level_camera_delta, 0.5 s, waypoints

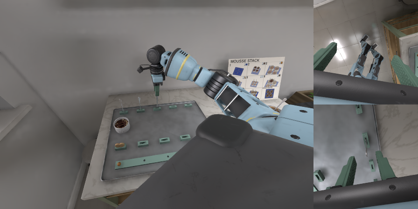R -2 378 534, 0 100 0, -16 0 99, 40. L -395 201 -126, 0 100 -1, 36 1 93, 110. Base. Head -39 42. Camera 536, 0 67 74, 100 0 0

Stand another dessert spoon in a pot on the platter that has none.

R503521502500500500500 L500500500
